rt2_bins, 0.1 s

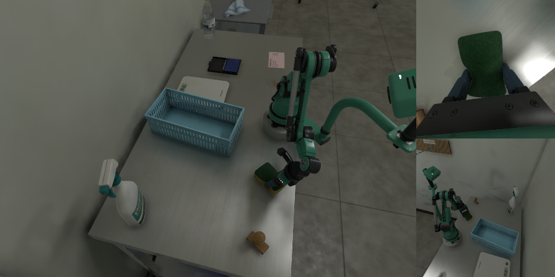R 180 176 24, 16 -38 -91, -98 -18 -10, 50. Camera 534 414 763, -28 -54 -80, -86 51 -5

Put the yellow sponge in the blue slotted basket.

0 127 128 128 128 128 128 91
